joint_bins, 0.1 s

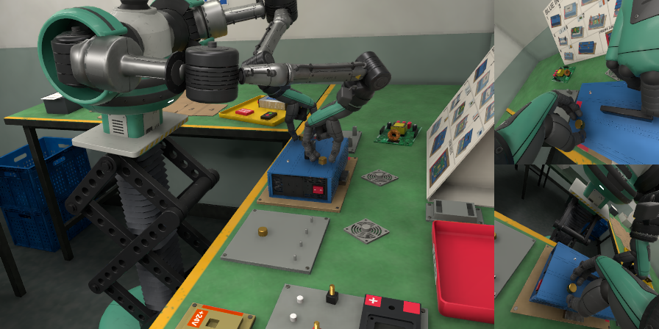R joints 92 8 -94 51 120 -103 -122, 496 -27 93, 1 0 -100, -97 23 -1, 26, tips 16 26 124, 25 68 125, 6 66 125, -10 41 59, -22 40 53. L joints 108 33 -113 126 60 -97 135, 415 109 91, 0 1 -100, -75 -66 0, 26, tips 14 -27 124, 24 -67 125, 6 -68 125, -10 -41 59, -22 -41 53. Torso joints 242. Base. Camera 670 -931 492, -34 85 -41, 94 34 -8

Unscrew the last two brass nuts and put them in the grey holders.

129 145 126 150 133 156 165 72 127 129 128 128 128 128 128 128 128 128 128 129 128 128 129 134 145 120 138 112 156 91 72 128 128 128 128 128 128 128 129 128 128 128 128 128 128 128 128 128 128 128
